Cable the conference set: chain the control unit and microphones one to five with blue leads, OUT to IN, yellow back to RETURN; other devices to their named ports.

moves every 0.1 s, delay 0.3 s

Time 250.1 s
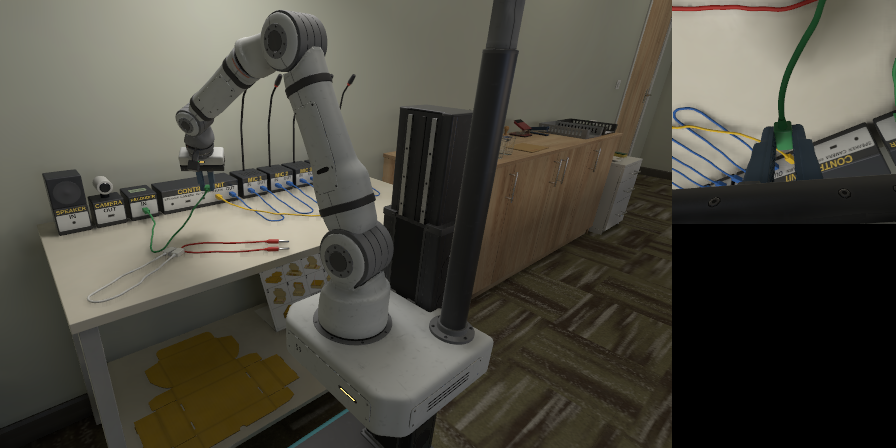C523 R410592529490591541403500476015e478496455

R488525549500483500500
R487525547500484501500
R486525541500487501500
R486525533500491500500
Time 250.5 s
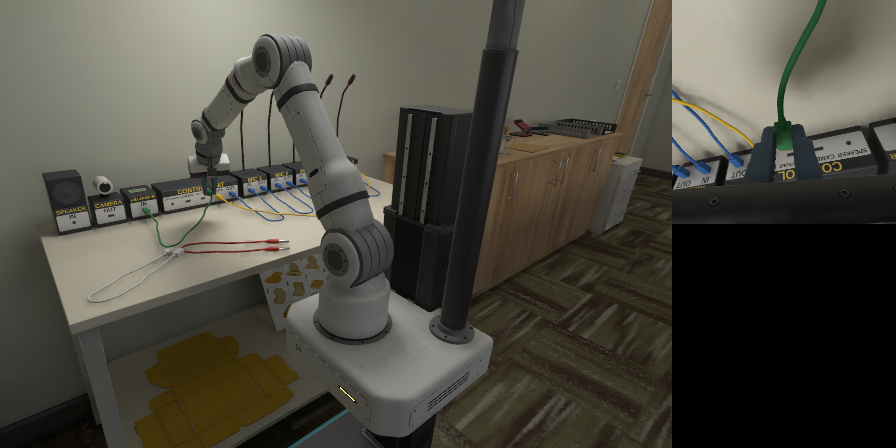C523 R403604553479591536415501448015e471506471

R487522525501495500500
R489518517
R494509508
R498503502
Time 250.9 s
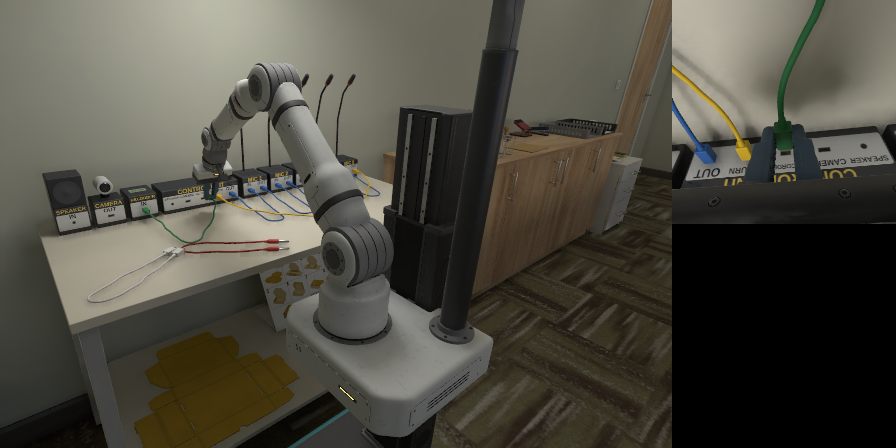C523 R397614567473591532423500436015e466519484

hold
hold
hold
hold
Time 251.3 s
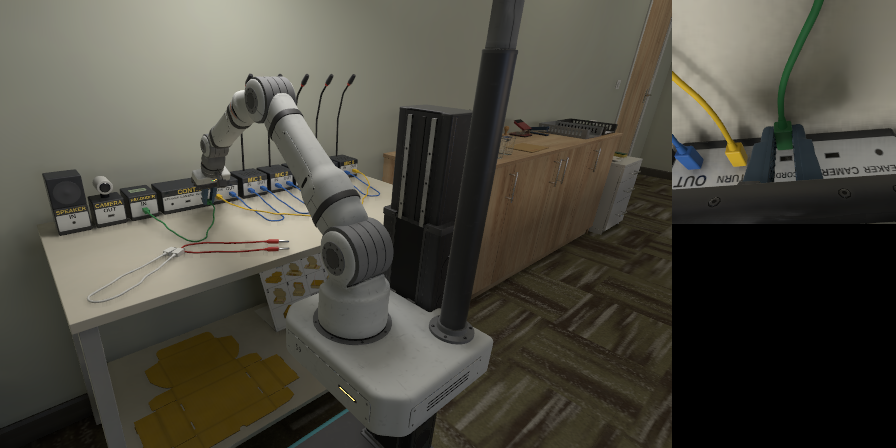C523 R395617569473590533423500436015e464522485

R497500505
R494500510499500500500
R493501511
R494500509
R495500507
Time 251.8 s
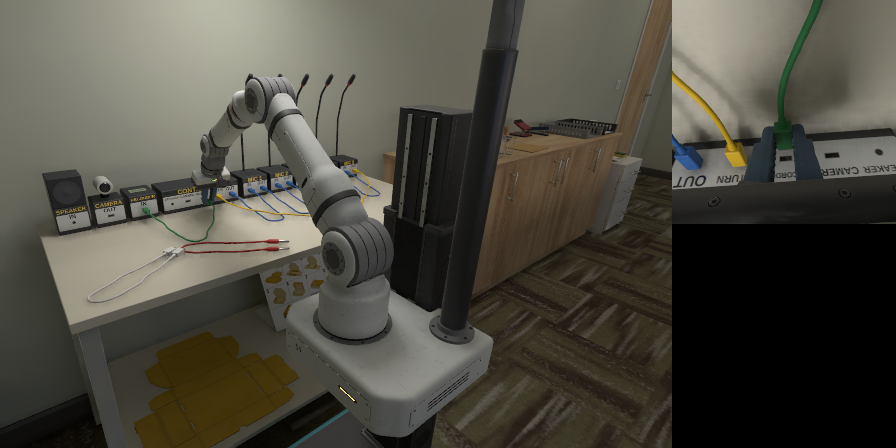C523 R394617571473591532423500436015e463524487

R495500506
R497500504
hold
hold
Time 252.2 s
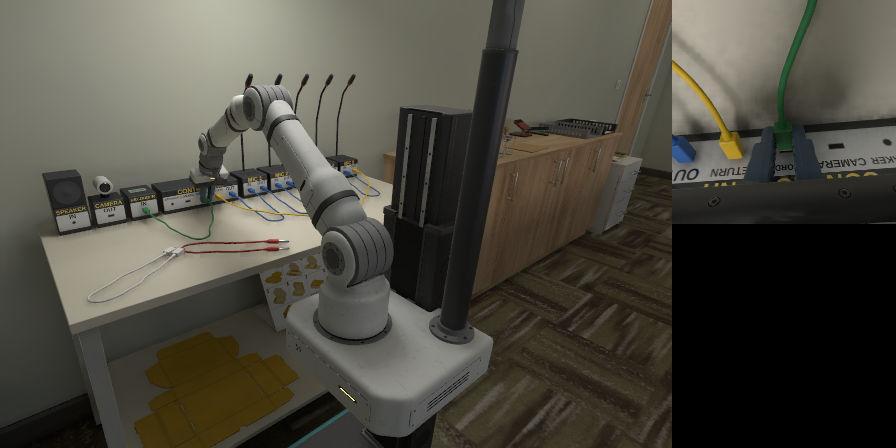C523 R391617574473591532423500436015e462528489

R496500505502500501500
R494500508503500502500
R493500509
R494500509502500502500
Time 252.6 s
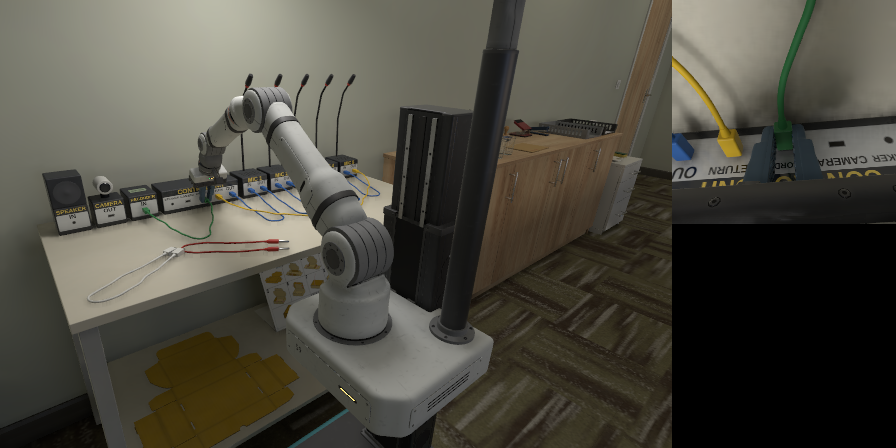C523 R391617575473591532423500436015e461528489

R494500508
hold
hold
R496500506
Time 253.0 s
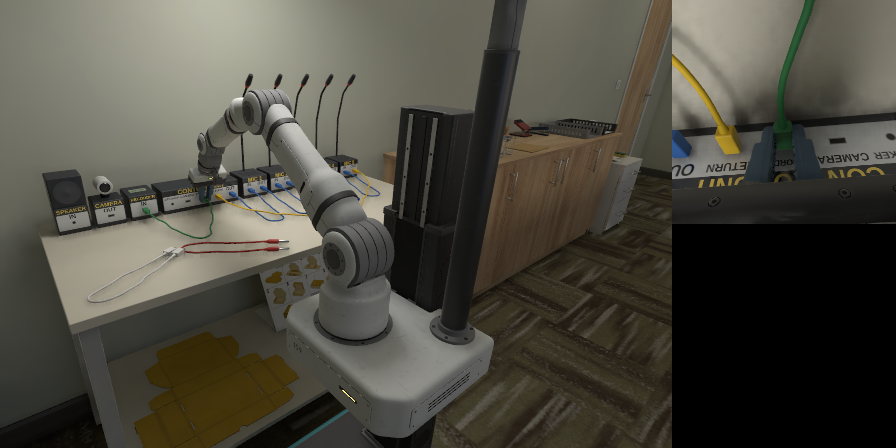C523 R390617576473591532423500436015e461530490

R498500503502500501500
R500500501501500500500
R501499499500500500500
hold
hold
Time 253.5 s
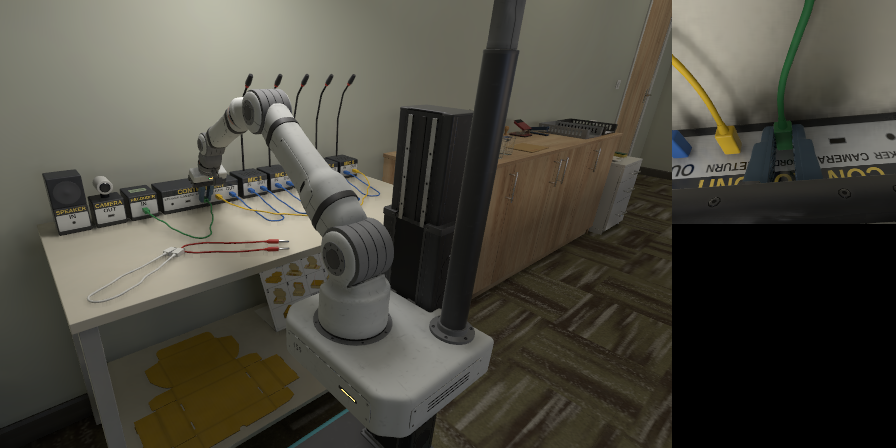C523 R390617576473590533423500436015e461529489

R501499499500500499513
hold
R501499499
hold
